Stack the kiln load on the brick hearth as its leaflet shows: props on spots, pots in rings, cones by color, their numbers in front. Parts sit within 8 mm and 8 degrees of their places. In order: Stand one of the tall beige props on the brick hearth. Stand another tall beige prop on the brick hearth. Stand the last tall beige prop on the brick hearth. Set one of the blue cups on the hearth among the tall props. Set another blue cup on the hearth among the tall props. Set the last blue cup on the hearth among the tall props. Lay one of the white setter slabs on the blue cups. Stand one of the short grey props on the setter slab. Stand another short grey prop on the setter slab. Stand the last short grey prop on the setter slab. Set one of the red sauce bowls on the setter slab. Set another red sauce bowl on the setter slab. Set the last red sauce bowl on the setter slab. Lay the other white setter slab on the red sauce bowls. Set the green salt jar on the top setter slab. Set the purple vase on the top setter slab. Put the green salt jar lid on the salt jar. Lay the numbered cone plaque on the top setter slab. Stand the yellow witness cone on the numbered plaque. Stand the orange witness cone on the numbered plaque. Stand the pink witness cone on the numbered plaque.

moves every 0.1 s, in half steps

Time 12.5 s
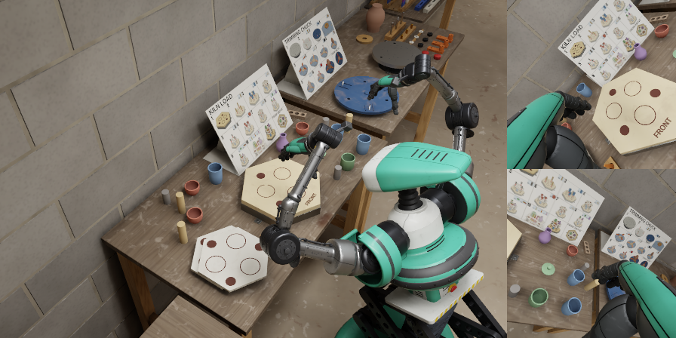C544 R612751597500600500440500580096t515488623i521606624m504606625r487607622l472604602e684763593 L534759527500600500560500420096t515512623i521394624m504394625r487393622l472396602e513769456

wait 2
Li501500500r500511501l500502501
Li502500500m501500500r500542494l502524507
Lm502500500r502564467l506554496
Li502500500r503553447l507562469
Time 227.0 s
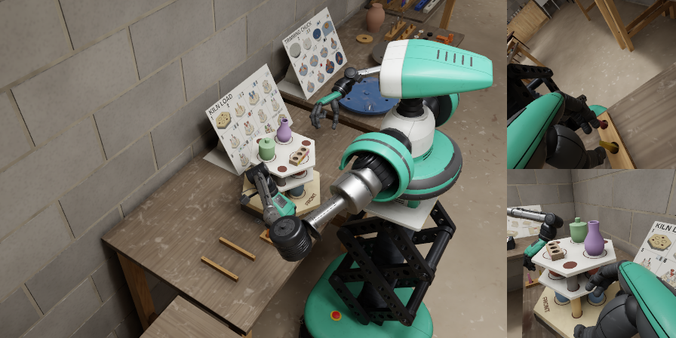C544 R563778602496573431404479483048t515515625i524579625m506578625r490540566l478539560e670733642 L517814506500600500418500557025t515473625i524433625m507433625r490460566l479460559e519750446

hold
R500500500
hold
L498498500
R498500500
hold
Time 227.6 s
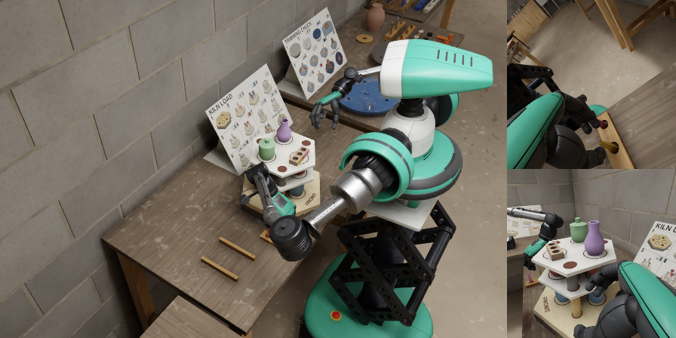C544 R563778602496573431404479483048t515515625i524579625m506578625r490540566l478539560e669733642 L517813506500600500418500557025t515473625i524433625m507433625r490460566l479460559e519750446

R500500500 L500500502
hold
L500500500t500498500m500501500
L500510500t500494500i500504500m500505500
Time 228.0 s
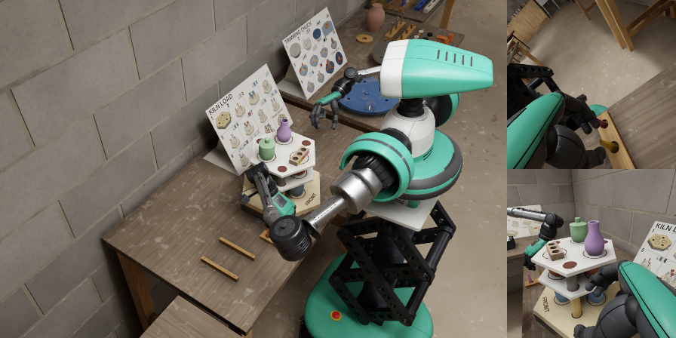C544 R563778602496573431404479483048t515515625i524579625m506578625r490540566l478539560e669733642 L517814507500600500418500557025t515473625i524433625m507433625r490460566l479460559e519750446

L498524502
L498532504t500495500i500505500m500505500e497506510
L500536502t500495500i500505500m500505500
L500534500t500495500i500505500m500505500
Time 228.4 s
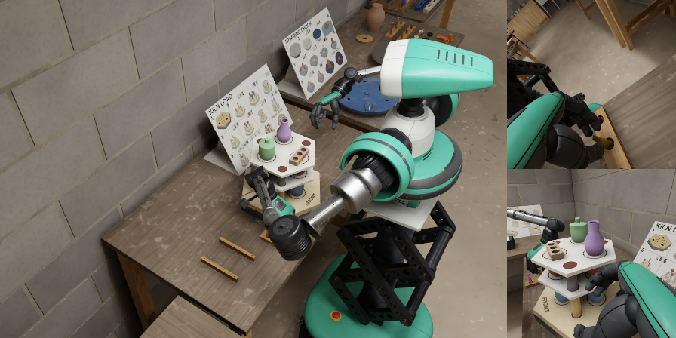C544 R563778602496573431404479483048t515515625i524579625m506578625r490540566l478539560e669733642 L517820507500600500418500557013t515467625i524438625m507439625r490460566l479460559e519752448

L500532500t500495500i500505500m500505500
L500520500t500495500i500505500m500505500
Lt500495500i500505500m500505500
Lt500495500i500505500m500505500
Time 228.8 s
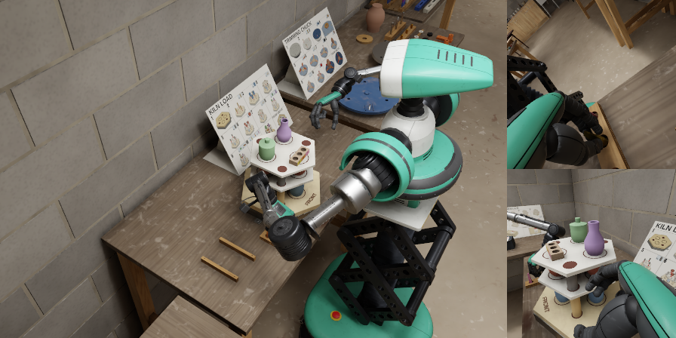C544 R563778602496573431404479483048t515515625i524579625m506578625r490540566l478539560e669733642 L517824507500600500418500557001t515461625i524444625m507445626r490460566l479460559e519754449

Li500505500m500505500
Lt500497499i499501499m500501499
Li499500499r500500499l500500499
Lr500500498l500500498
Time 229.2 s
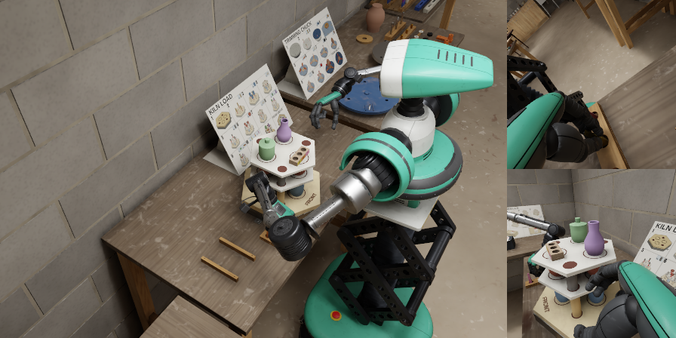C544 R563778602496573431404479483048t515515625i524579625m506578625r490540566l478539560e669733642 L517824507500600500418500557000t515459625i524446625m507447625r490460566l479460559e519754448

hold
L500500500
hold
hold
L500492500
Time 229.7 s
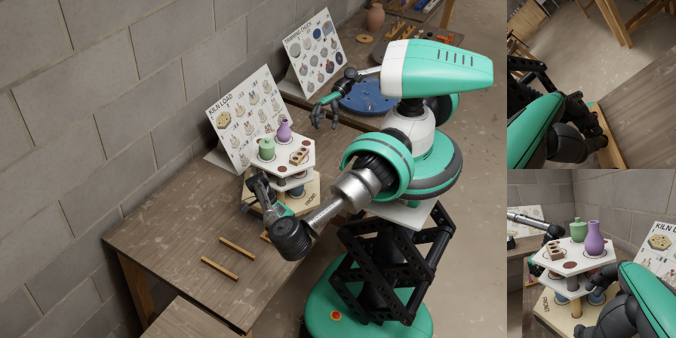C544 R563778602496573431404479483048t515515625i524579625m506578625r490540566l478539560e669733642 L517824507500600500418500557000t515459625i524445625m507447625r490460564l479460558e519754448

L500480500
L500470500
L500466500
L500446504
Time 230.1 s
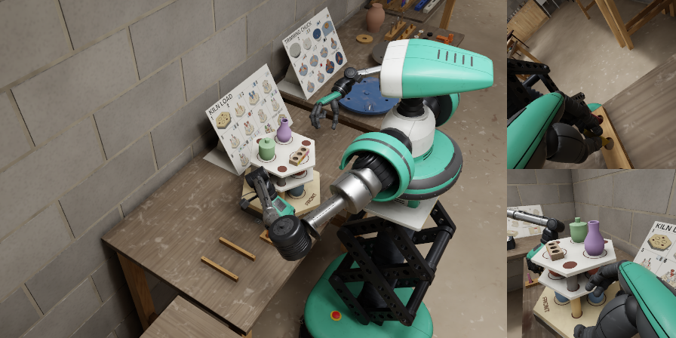C544 R563778602496573431404479483048t515515625i524579625m506578625r490540566l478539560e669733642 L517818507500600500418500557000t515459625i524445625m507447625r490460564l479460558e519752447

L503416512500502500500
L508392523498502498500e481468512
L511380539498504498500e468456529
L514376549498504498500e463450541
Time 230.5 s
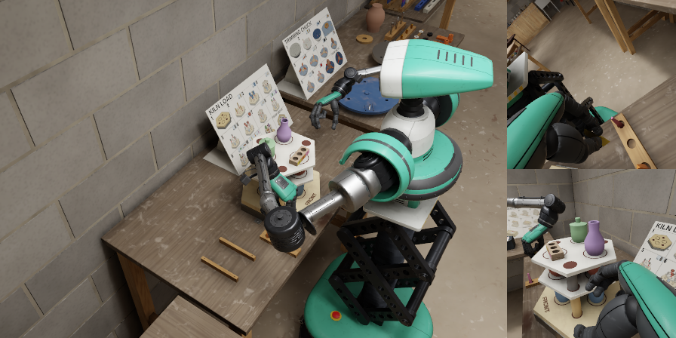C544 R563778602496573431404479483048t515515625i524579625m506578625r490540566l478539560e669733642 L518795513500600500419500559000t515459624i524445625m507447625r490460564l479460558e515745450

L517374555498504496500e462438549
L517378559498504496500e463424559
L517380565498504496500e466416571
L522390576498504496500e471424585
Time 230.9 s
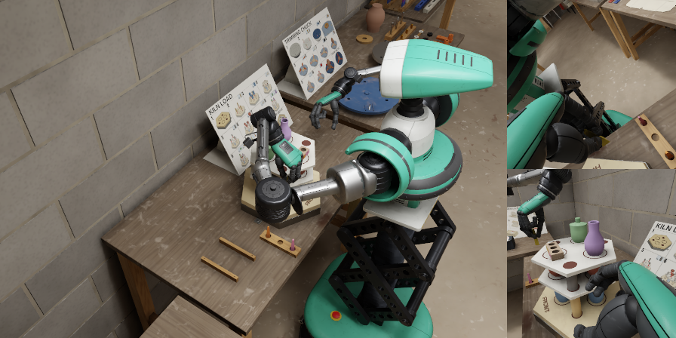C544 R563778602496573431404479483048t515515625i524579625m506578625r490540566l478539560e669733642 L522769526502600498421503562000t515459624i524445625m507447625r490460564l479460558e508730462

L525406588498504496500e478436596
L528434598e488436599
L531466602500502498500e496448601
L525496582
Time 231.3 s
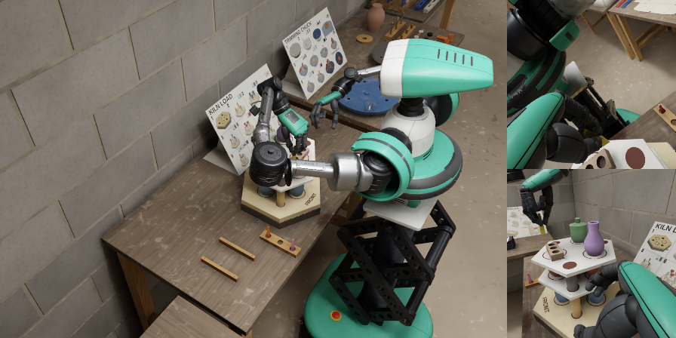C544 R563778602496573431404479483048t515515625i524579625m506578625r490540566l478539560e669733642 L529757546504600496423505563000t515459624i524445625m507447625r490460564l479460558e505717482

L517520555
L508518529
L503510510500500500500
hold
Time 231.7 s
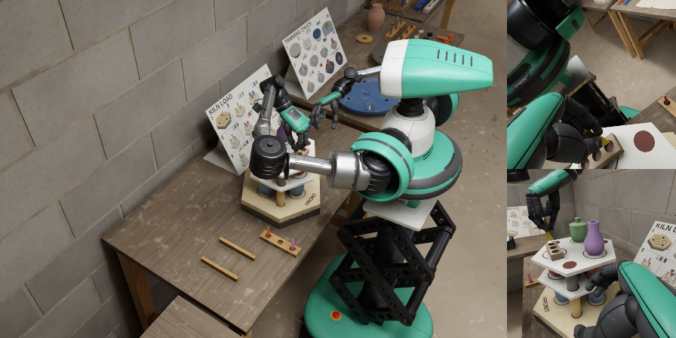C544 R563778602496573431404479483048t515515625i524579625m506578625r490540566l478539560e669733642 L530760551504600496423506563000t515459624i524445625m507447625r490460564l479460558e505718490

L500500500
hold
L500506504502504502500
L501514506500508504500
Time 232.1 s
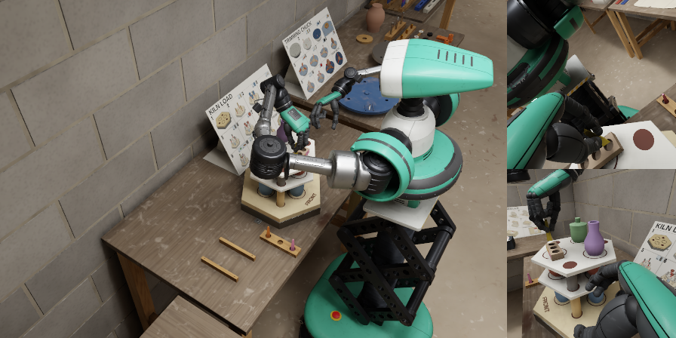C544 R563778602496573431404479483048t515515625i524579625m506578625r490540566l478539560e669733642 L530761552503600497424504565000t515459624i524445625m507447625r490460564l479460558e505718490

L500512504
L500506502
L500502500500502500500
L500500500
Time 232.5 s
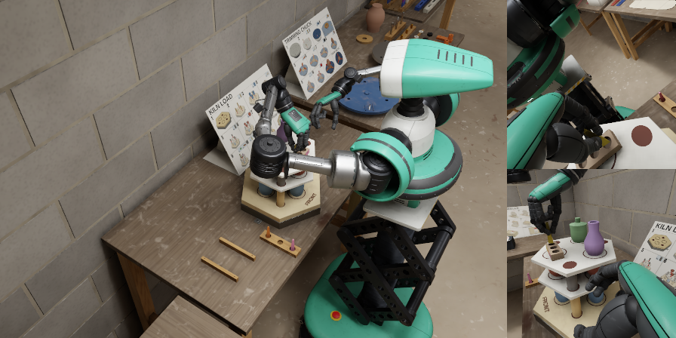C544 R563778602496573431404479483048t515515625i524579625m506578625r490540566l478539560e669733642 L530762552502600496425504567000t515459624i524445625m507447625r490460564l479460558e505719492

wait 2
L500500502
L500506502
L500514500
L502520500
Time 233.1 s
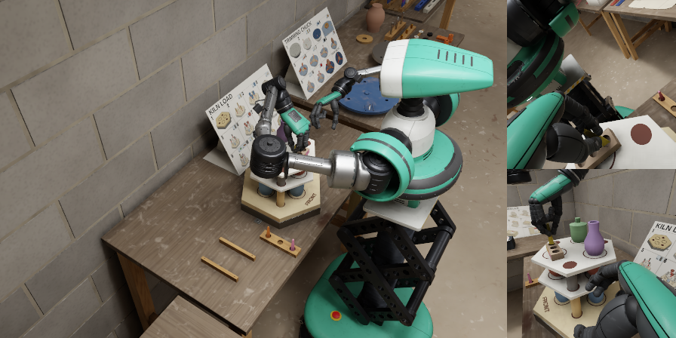C544 R563778602496573431404479483048t515515625i524579625m506578625r490540566l478539560e669733642 L530764553502600496425504567000t515459624i524445625m507447625r490460564l479460558e505719492

L500520500
L500514500
hold
hold
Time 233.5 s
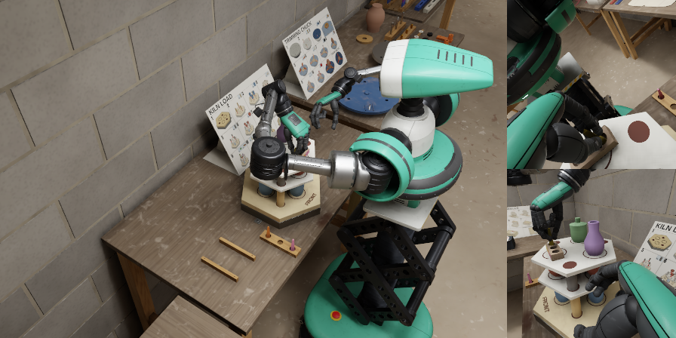C544 R563778602496573431404479483048t515515625i524579625m506578625r490540566l478539560e669733642 L530767553502600496425504567000t515459624i524445625m507447625r490460564l479460558e505721492

Lt499499499
Lt500499500
Lt501500500i500499500m500499500
Lt500501500
Lt500502500i500498500m500498500
Lt500503500i500497500m500497500
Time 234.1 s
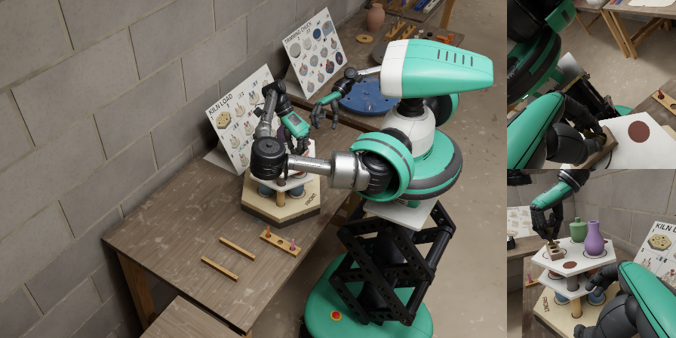C544 R563778602496573431404479483048t515515625i524579625m506578625r490540566l478539560e669733642 L530767553502600496425504567000t516460624i524444625m507446625r490460564l479460558e505721492

Lt500504500i500495500m500495500
Lt500510500i500490500m500490500r500500501l500500501
Lt500512500i500490500m500489500r500500502
Li500494500
